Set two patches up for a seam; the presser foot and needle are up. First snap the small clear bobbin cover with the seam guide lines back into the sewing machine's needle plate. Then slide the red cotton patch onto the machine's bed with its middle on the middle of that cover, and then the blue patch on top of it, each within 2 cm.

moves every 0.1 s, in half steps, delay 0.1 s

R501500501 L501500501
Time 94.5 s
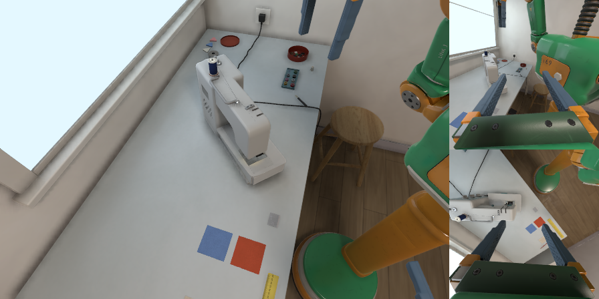C554 R538568360501600500540499408080e574533333 L568592271505510599598479497080e614602213

R494504500506492497500
R483508497514482492500
R475510494521474491500 L503500500
R472510494523470489500
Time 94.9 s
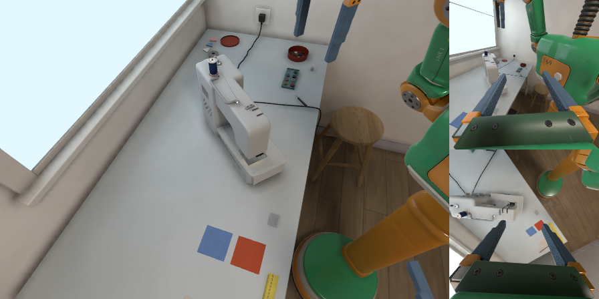C554 R535570359505599509550505414080e570535331 L568592271505510599598479497080e614602213

R470510495523470489500
R472510496521472491500
R470510498521472491500
R470510498523472489500
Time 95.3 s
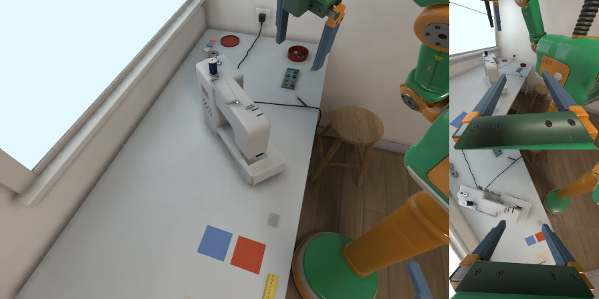C554 R529571358509597524566513426080e567538329 L568592271505510599598479497080e614602213

R469510496523472489500
R468510498523472489500
R468510498523472489500
R468510498523472489500
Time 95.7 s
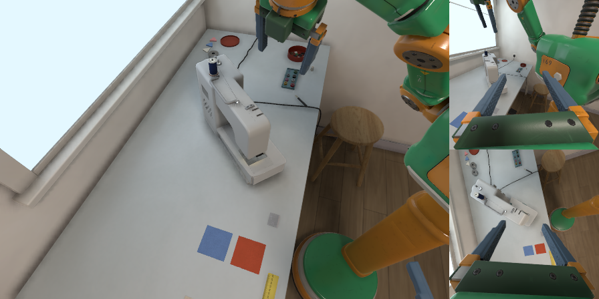C554 R522574357510590543581517444080e561543325 L568592271505510599598479497080e614602213

R468510498523472489500
R468510498524472491500
R465510498524472491500
R465510498523474489500
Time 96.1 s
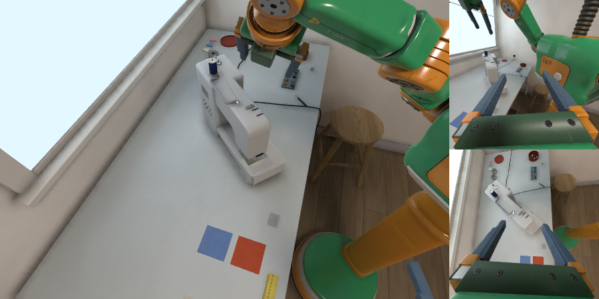C554 R514576356507580559592518465080e558549322 L568592271505510599598479497080e614602213

R463510499523474489500
R463510499524474491500
R463510499526472489500
R465510498526472489500
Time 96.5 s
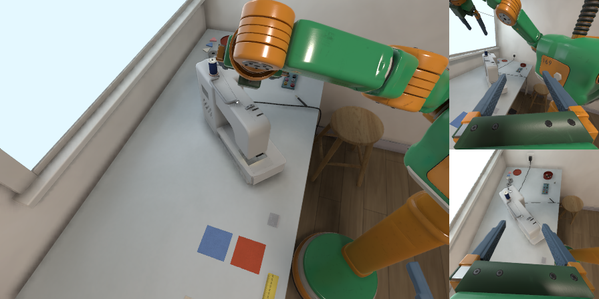C554 R506578356500568573598515486080e554555320 L568592271505510599598479497080e614602213

R465510498524474488500
R462508498524474488500
R460510499526474489500
R462510498524474491500
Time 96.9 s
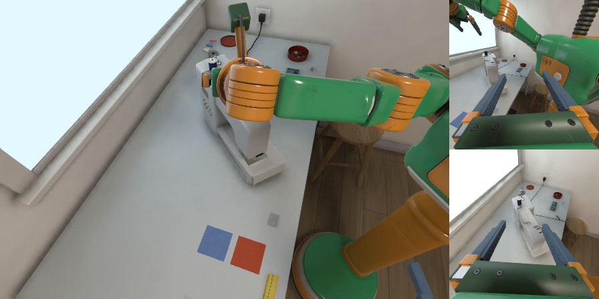C554 R498580355491554584600506507080e552561317 L569592271505510599598479497080e614602213

R462510498524474491500
R462510498526474489500
R459512498527474488500
R459512498526474489500
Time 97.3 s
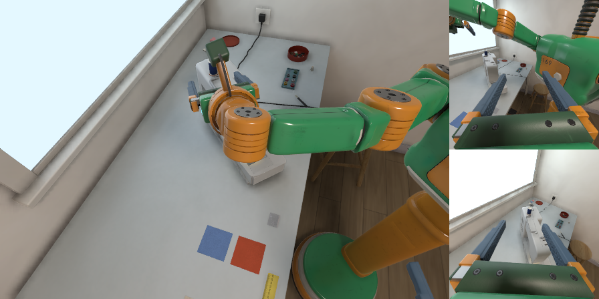C554 R488583354477537590596493527080e551569314 L569592271505510599598479497080e614602213

R459512498526474489500e504522490
R459512498526474489500
R458510496527474491500
R458510496527474491500
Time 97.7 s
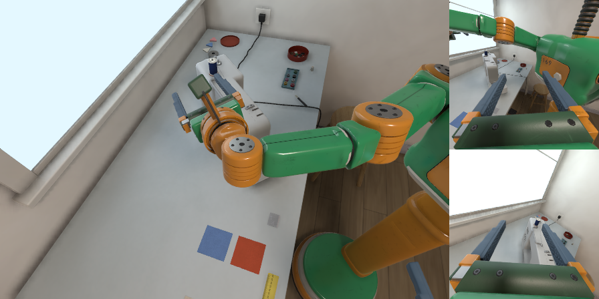C554 R479585353464524590589481540080e551572312 L568592271505510599598479497080e614602213

R459512495526474489500
R458514496526474489500
R458514496527474491500
R458514496529474489500
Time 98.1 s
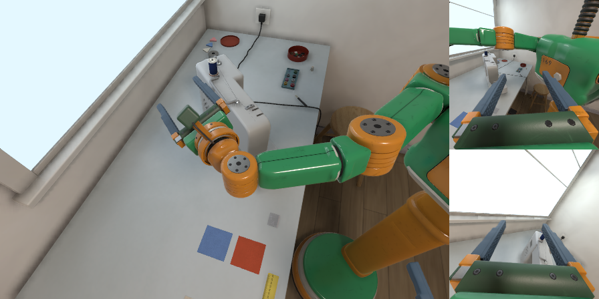C554 R470588352449510586579466551080e551578310 L568592271505510599598479497080e614602213

R458512496529474489500
R458514496529474489500
R458516496527476491500
R456516495527476491500
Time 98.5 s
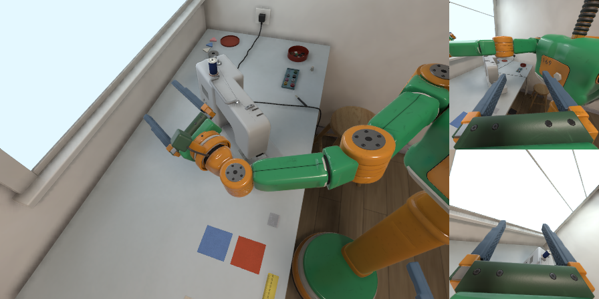C554 R460591350435497576566449555080e551584310 L568592271505510599598479497080e614602213

R455514496527474491500
R455516496529474489500
R456516495527474491500
R456516495527474491500
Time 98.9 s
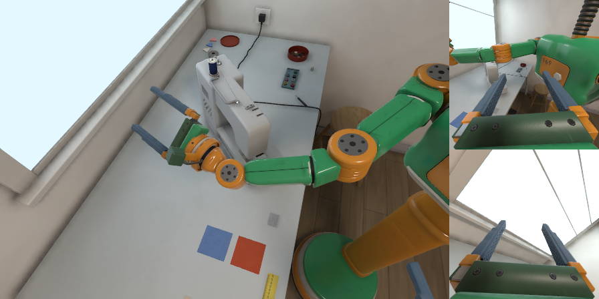C554 R450594349422489561552433553080e549590314 L568592271505510599598479497080e614602213

R470512498520482492500
R487506501510492496500
hold
hold
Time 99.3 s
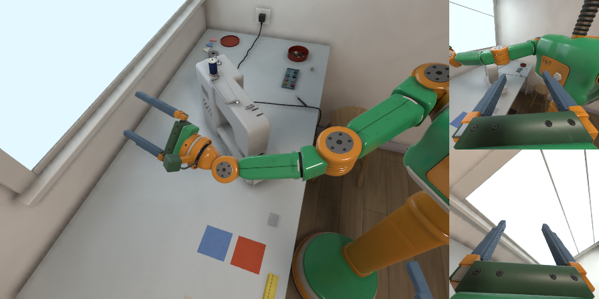C554 R445597348415486552543425550080e546595319 L568592271505510599598479497080e614602213

hold
hold
hold
R504498504503498500500
R503498509510498496500
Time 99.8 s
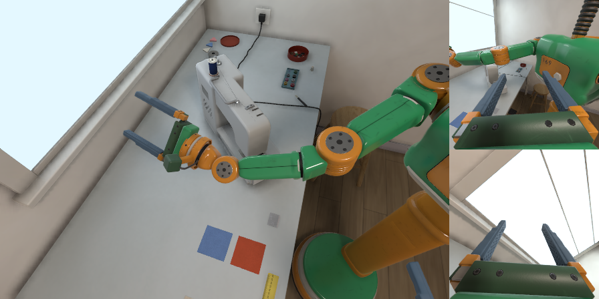C554 R445597348415486551543425550080e546595319 L568592271505510599598479497080e614602213

R500500514523500489500
R495500521534500484500
R494498525544500480500
R492496530554500476500
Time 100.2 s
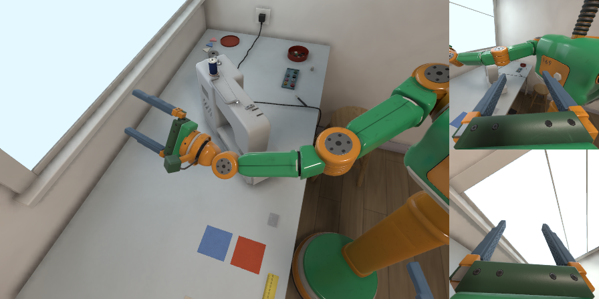C554 R443596351414484548536413535080e546597321 L568592271505510599598479497080e614602213

R492498527566500471500e498528521
R494496525577500465500e499534523
R494496517587498461500e504536524
R496496510594498460500
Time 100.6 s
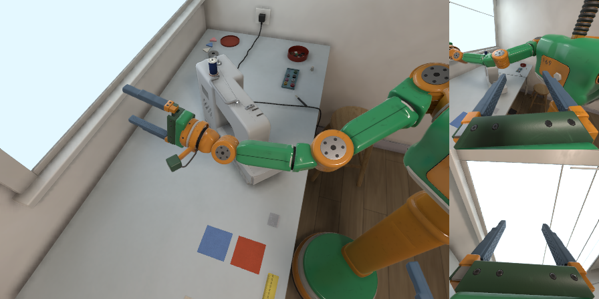C554 R441596356409482538514402487080e546603325 L568592271505510599598479497080e614602213

R499500499606498457500
R502506482611498455500e508538528
R507514463619494453500e511538529
R514526445621490453500
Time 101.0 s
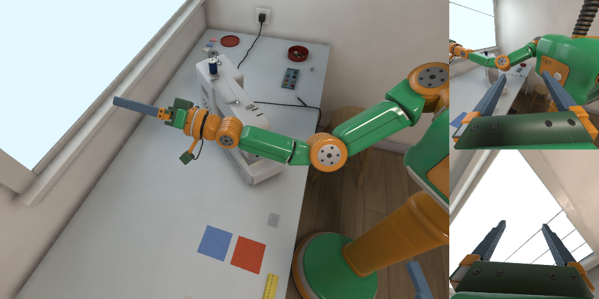C554 R440597355404490524487440422080e548612331 L568592271505510599598479497080e614602213

R523544428626486455500
R533566416630482454500
R546588406633478454500
R563606404630472454500
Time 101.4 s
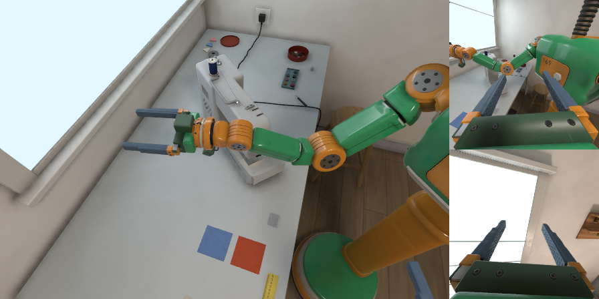C554 R445607339401508511492531405080e553621337 L568592271505510599598479497080e614602213

R582626406627466454500e532534536
R601642415626460452500e533532540
R618650429619456453500e534528539
R634652447611454455500e536526538
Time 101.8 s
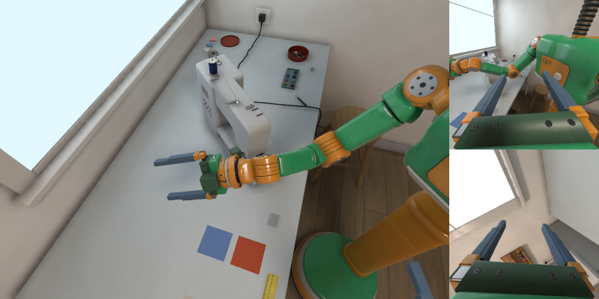C554 R460630322405531506526587459080e559627343 L568592271505510599598479497080e614602213

R645650467606452455500e534522536
R652638485599450456500e533518535
R653622501589450457500e533514532
R650606515579454458500e530510529
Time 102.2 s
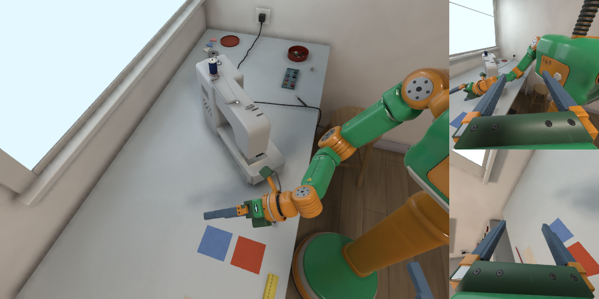C554 R494664314419557510554568550080e569633353 L569592271505510599598479497080e614602213

R638586526569458462500e528506526
R624568531559462466500e525504523
R607552531549466470500e521504519
R588538529537472475500e517504515
